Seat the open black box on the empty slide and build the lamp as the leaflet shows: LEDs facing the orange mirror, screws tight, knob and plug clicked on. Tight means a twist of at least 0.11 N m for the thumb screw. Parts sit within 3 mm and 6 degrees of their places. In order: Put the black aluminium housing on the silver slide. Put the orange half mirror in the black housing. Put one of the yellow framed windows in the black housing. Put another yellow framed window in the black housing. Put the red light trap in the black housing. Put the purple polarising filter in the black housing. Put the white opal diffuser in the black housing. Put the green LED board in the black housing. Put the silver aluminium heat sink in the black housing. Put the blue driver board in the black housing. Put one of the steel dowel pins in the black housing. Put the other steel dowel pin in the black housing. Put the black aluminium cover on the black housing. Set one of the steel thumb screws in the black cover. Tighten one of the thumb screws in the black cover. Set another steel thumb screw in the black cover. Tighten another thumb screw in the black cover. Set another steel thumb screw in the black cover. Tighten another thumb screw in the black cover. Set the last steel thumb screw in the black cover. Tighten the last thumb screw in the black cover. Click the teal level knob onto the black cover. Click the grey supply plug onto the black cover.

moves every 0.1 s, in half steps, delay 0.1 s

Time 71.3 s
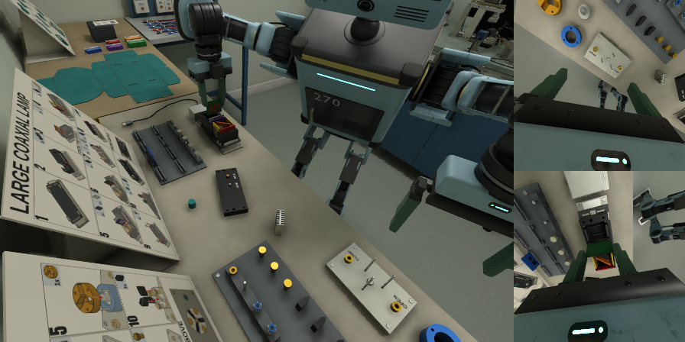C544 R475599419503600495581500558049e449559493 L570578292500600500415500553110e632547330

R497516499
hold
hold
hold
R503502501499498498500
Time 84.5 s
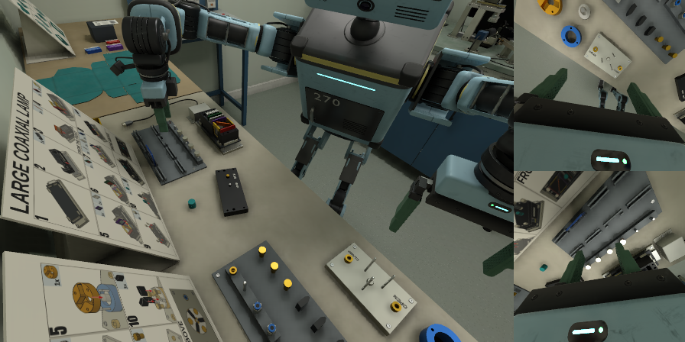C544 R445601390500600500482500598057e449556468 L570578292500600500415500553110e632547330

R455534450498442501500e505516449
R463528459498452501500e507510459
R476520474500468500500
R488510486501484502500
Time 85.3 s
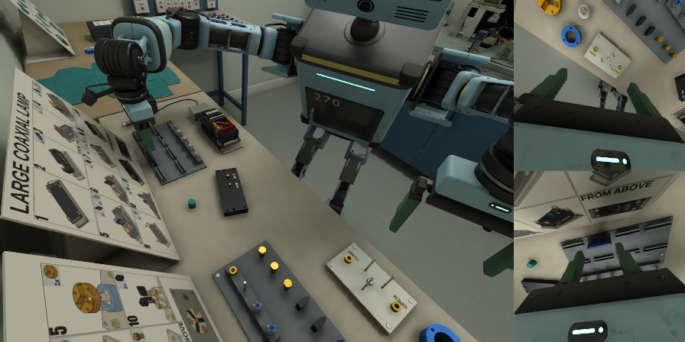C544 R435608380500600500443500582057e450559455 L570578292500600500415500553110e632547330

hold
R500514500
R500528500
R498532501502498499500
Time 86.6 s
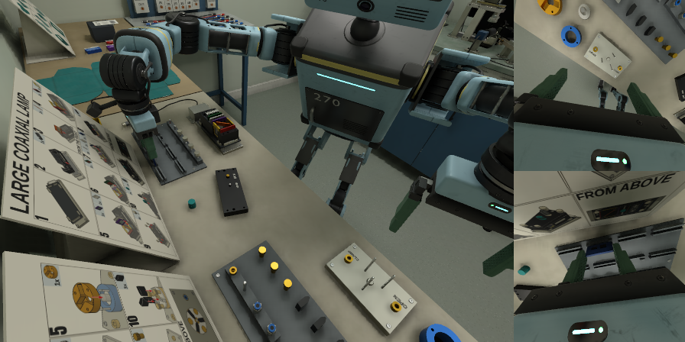C544 R435615379500600500442500582049e450562455 L570578292500600500415500553110e632547330

R506416506500506500500
R510408513500514500500
R524428530500532500500
R537454548500550500500e495476547
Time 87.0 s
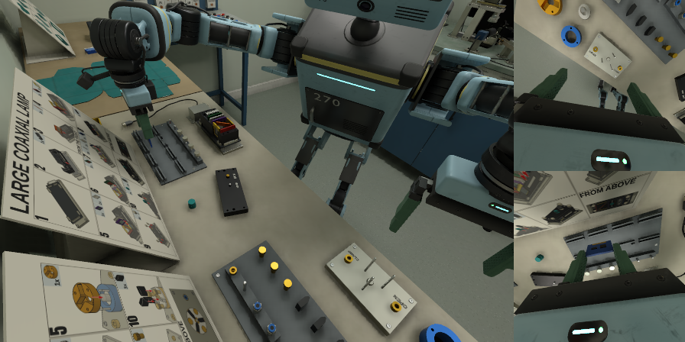C544 R437598381500600500449500586049e451556456 L570578292500600500415500553110e632547330

R544472558500558500500e493486560
R545478559501558497500e494490559
R545484559501560497500
R548490560501560497500
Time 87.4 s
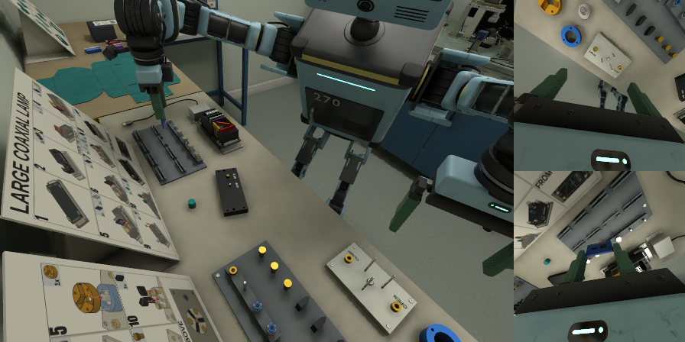C544 R446591394500600500489500599049e449553468 L570578292500600500415500553110e632547330

R549496562499560498500
R549500562500560500500
R549502562502560499500
R549504562501560497500
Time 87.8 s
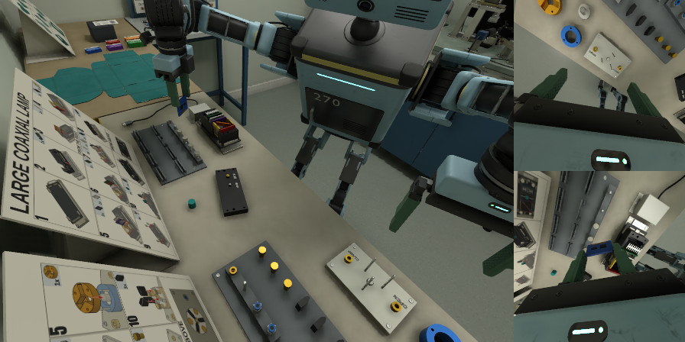C544 R457591407500600500534500594049e449554481 L570578292500600500415500553110e632547330

R548506560499560498500e505510557
R548510560499558498500
R543518556499554498500
R537526548501548497500
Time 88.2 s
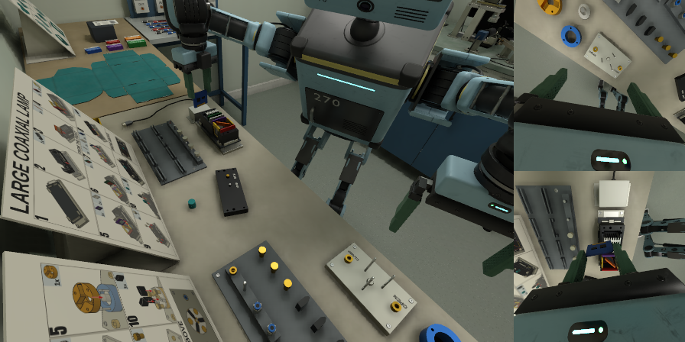C544 R466592418501600499567500574049e450557492 L570578292500600500415500553110e632547330

R522530527502528499500
R508528509
R501516502
hold
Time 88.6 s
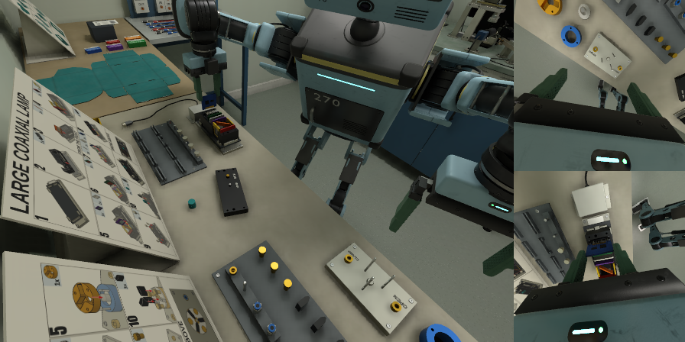C544 R471598425501600499582499558049e450561498 L570578292500600500415500553110e632547330

hold
hold
R499500498
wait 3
R502512499500502500500
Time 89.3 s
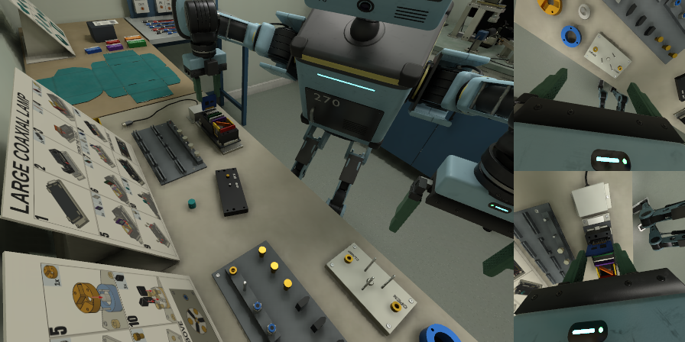C544 R471598425501600499581499558049e450561498 L570578292500600500415500553110e632547330

R501520497502502499500
R499516498
hold
hold
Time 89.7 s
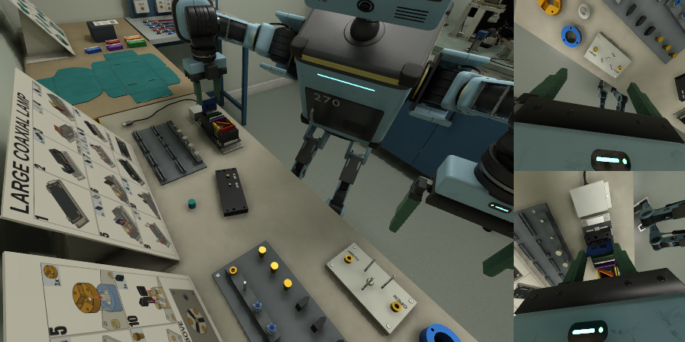C544 R471601425502600500582499557049e450562498 L570578292500600500415500553110e632547330

hold
R500508500501500502500
R500516500
R500524500
R500528500
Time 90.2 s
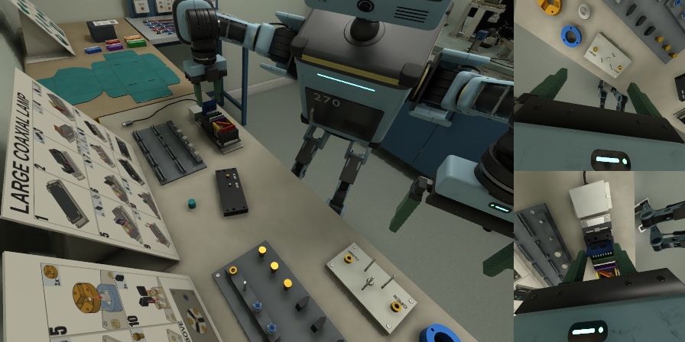C544 R471603425501600501582499557049e450562498 L570578292500600500415500553110e632547330

R500528500
R500526500
R500520500
R500512500
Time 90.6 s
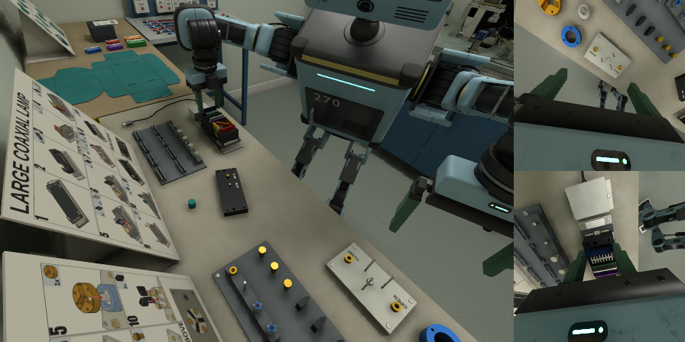C544 R471609425501600501582499557049e450564499 L570578292500600500415500553110e632547330

hold
hold
R502502499500500500510
R502502499500500500508
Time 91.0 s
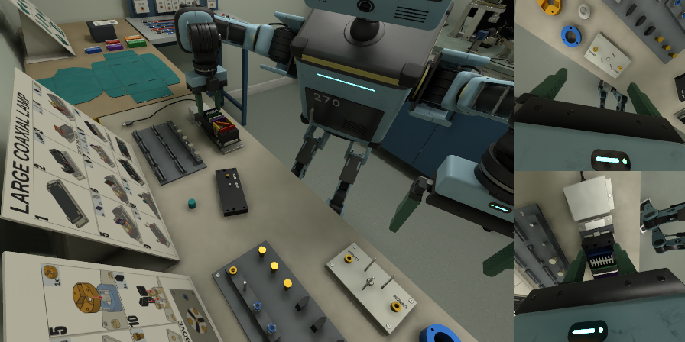C544 R471610425501600501582499557049e450565499 L570578292500600500415500553110e632547330

R500502500
hold
R500484500
R500454500
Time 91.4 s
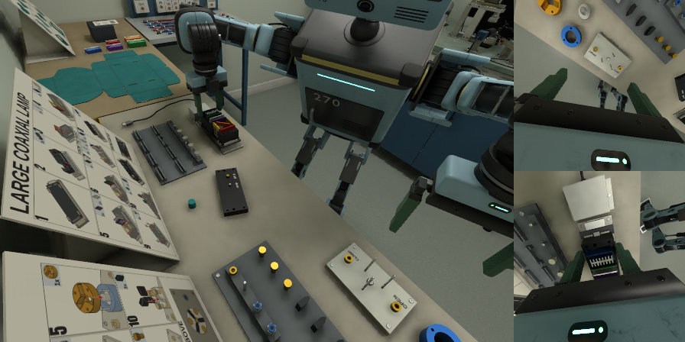C544 R471610425501600501582499557057e450565499 L570578292500600500415500553110e632547330

R480452493500500500460
R444482479500500500460
R417508467500500500473
R408518465
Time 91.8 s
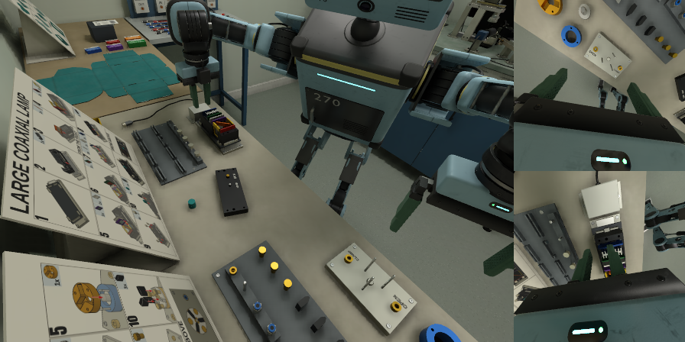C544 R463604422501600500582499557021e450563497 L570578292500600500415500553110e632547330

R414522466499500503500
R424530472
R445534481
R473532490
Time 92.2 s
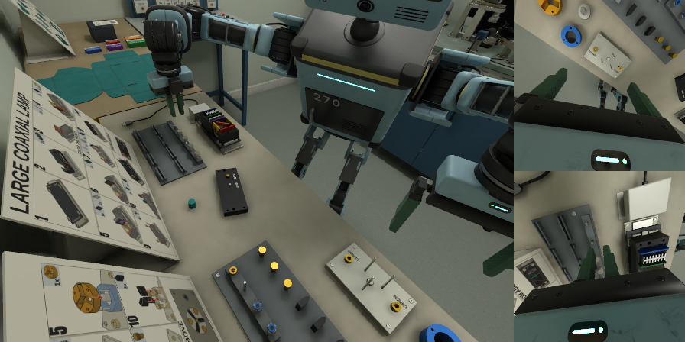C544 R447608416500600500582499557016e448564492 L570578292500600500415500553110e632547330

R494522497
R500510500
hold
hold
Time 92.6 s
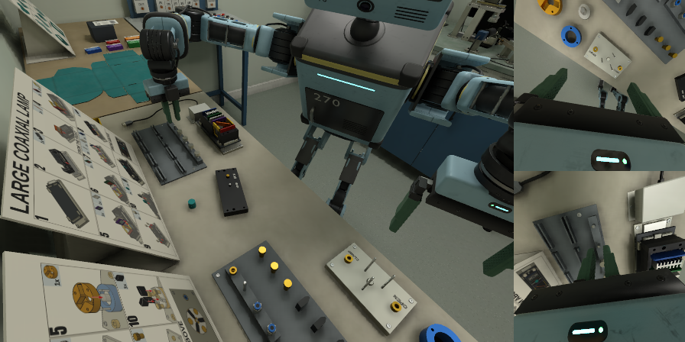C544 R444613414500600500582500557016e448565491 L570578292500600500415500553110e632547330

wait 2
R498514501
R498528501
R498530501
R497524499e501498502
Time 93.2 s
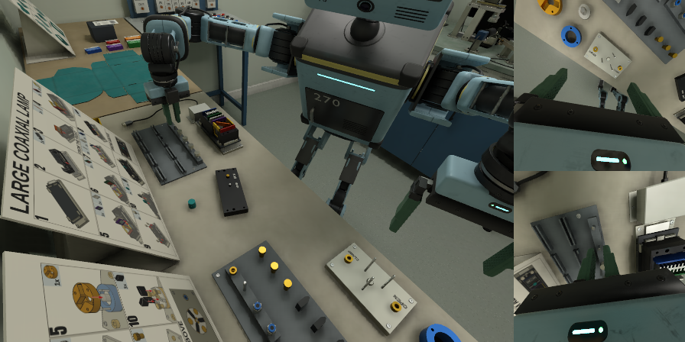C544 R444616414500600500582500557016e448566492 L570578292500600500415500553110e632547330

R500518500
R502510499500502500484
R500506500
hold
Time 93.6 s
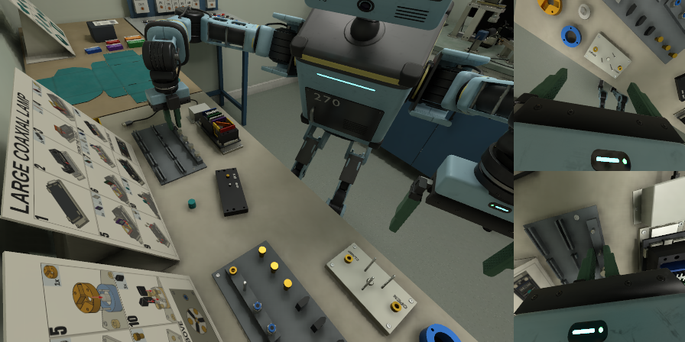C544 R444620414500600500582500557016e448566492 L570578292500600500415500553110e632547330

hold
R500496500
R500472500
R503444501
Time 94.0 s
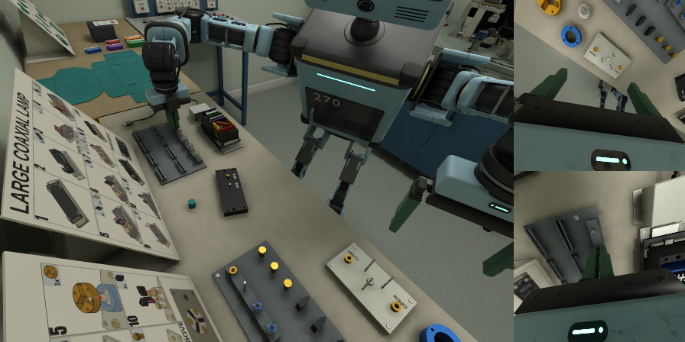C544 R443620414500600500582500557004e448566492 L570578292500600500415500553110e632547330

R512418505
R527410515
R559432531
R591466547500498500500
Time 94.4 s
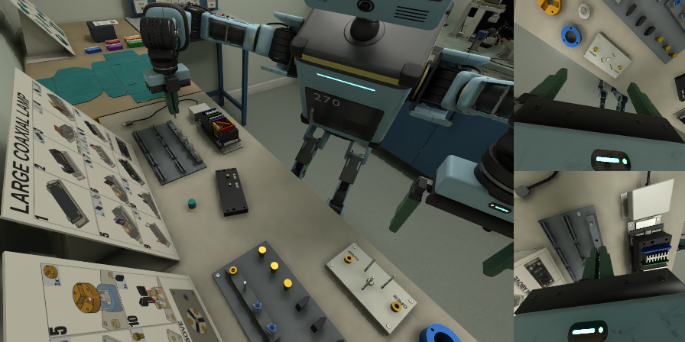C544 R446604416500600500582500557004e449563492 L570578292500600500415500553110e632547330

R599490552
R589504546
R553518527
R518524508
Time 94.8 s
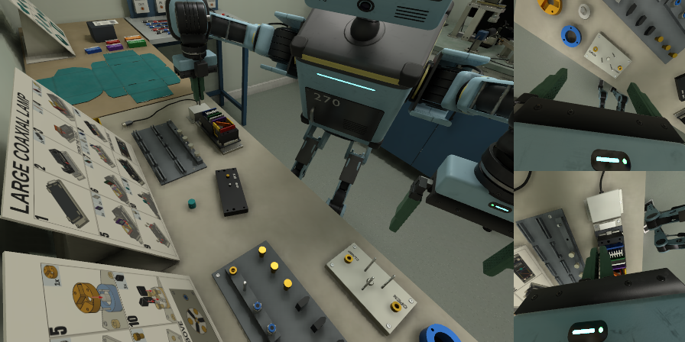C544 R465600426499600500582501557004e450564499 L570578292500600500415500553110e632547330

R503518501e502498503
hold
hold
hold
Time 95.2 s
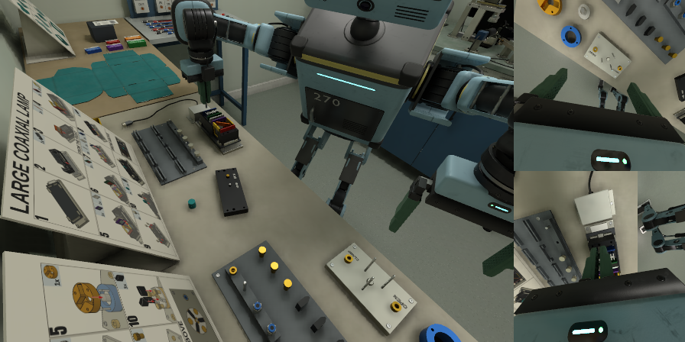C544 R468603427500600500582500557004e450564501 L570578292500600500415500553110e632547330

hold
R499510498
R499518498
R500514500502500499500
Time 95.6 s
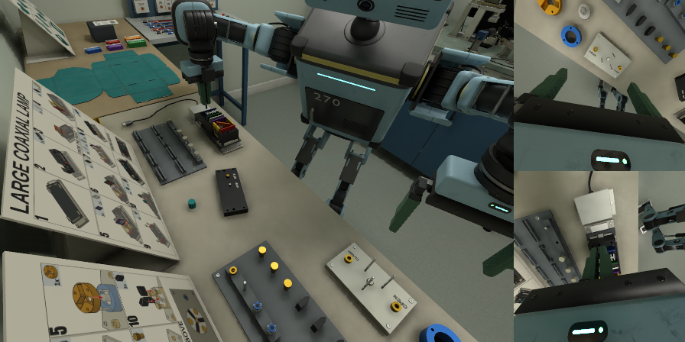C544 R468604427500600500582500557004e450564501 L570578292500600500415500553110e632547330

hold
hold
R500502500
R501504502
hold
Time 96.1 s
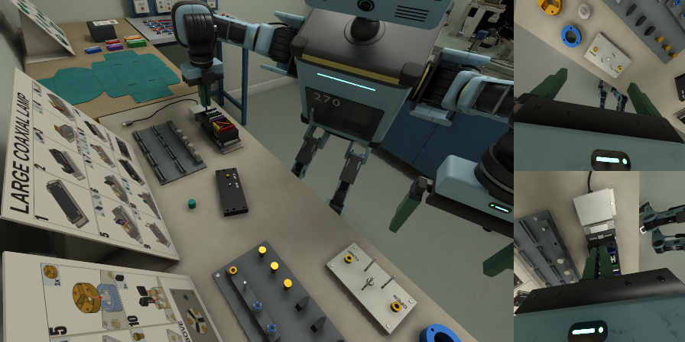C544 R468606427500600501582499557004e450565501 L570578292500600500415500553110e632547330

hold
hold
R499506498500498500500
R497512499
R498516501
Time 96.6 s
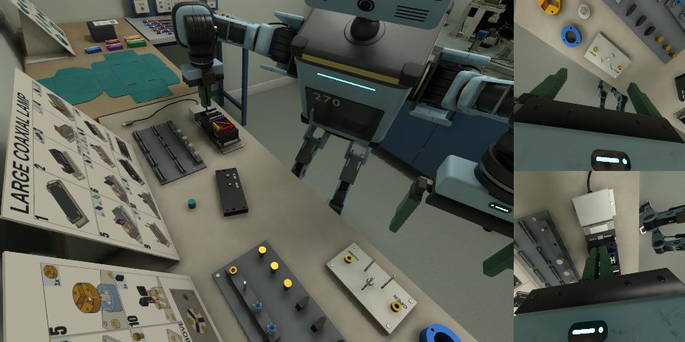C544 R468606427500600501582499557004e450565501 L570578292500600500415500553110e632547330

R500518500
R500514500
R500508500
hold
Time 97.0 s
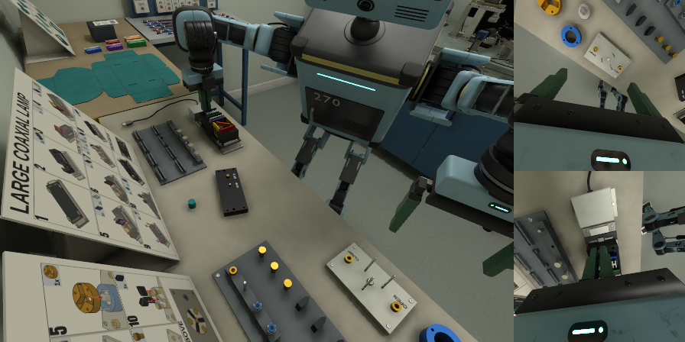C544 R468610427500600501581499558004e450566501 L570578292500600500415500553110e632547330

hold
R500504500500500500512
hold
R500502500
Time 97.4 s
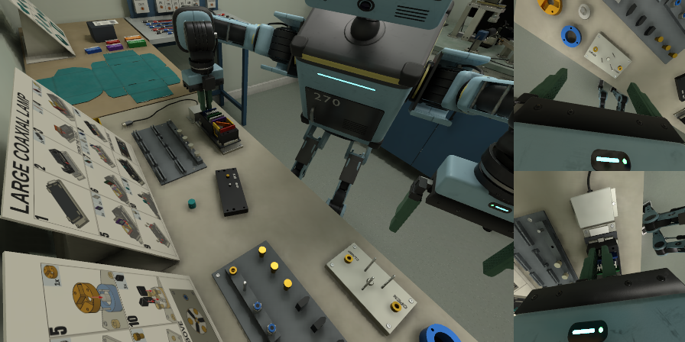C544 R468610427500600501581500558010e450566501 L570578292500600500415500553110e632547330

hold
R500482500
R500454500
R479452496
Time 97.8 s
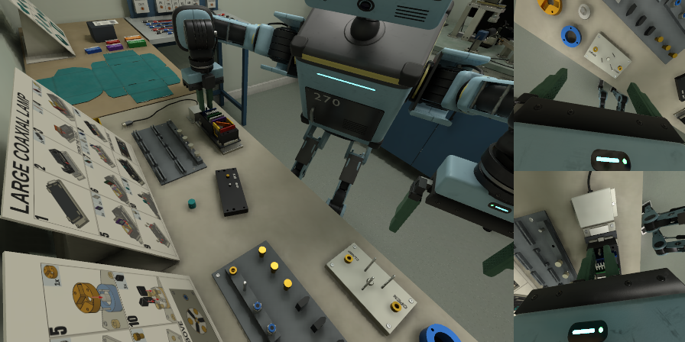C544 R467608427500600501581500558016e450566501 L570578292500600500415500553110e632547330

R440482488
R411510482500500500500
R401520480
R408522481
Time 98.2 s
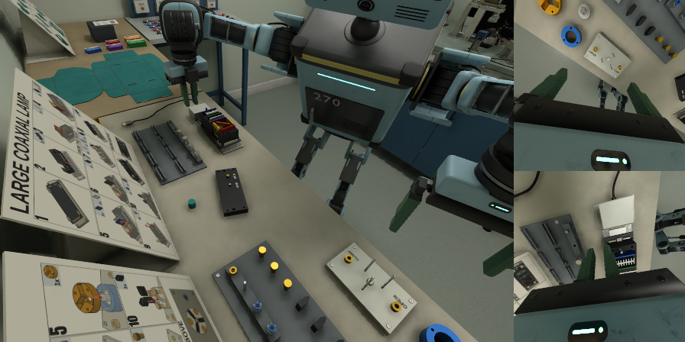C544 R457604425500600500582500558016e450565500 L570578292500600500415500553110e632547330

R419530484e498498488
R441534490
R471530494
R492522498
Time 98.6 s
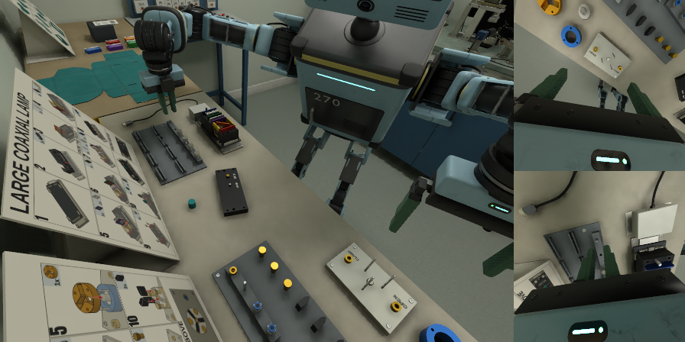C544 R439611421500600500582500558016e449566497 L570578292500600500415500553110e632547330

hold
R501502502
hold
hold
